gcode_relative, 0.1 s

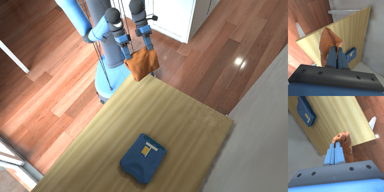R 464 -40 242, 58 0 -82, -82 0 -58, 4. L 465 92 243, 58 0 -81, 81 0 58, 8. Base. Camera 1155 -251 1135, -43 17 -89, 46 89 -5

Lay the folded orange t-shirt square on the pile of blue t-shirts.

T1 G91 G1 X0.0 Y0.0 Z0.0 A0.0 B0.0 C0.0 S2.4
T2 G91 G1 X0.0 Y0.0 Z0.0 A0.0 B0.0 C0.0 S4.7
M100 (base) 4.7 22.6 -1.8
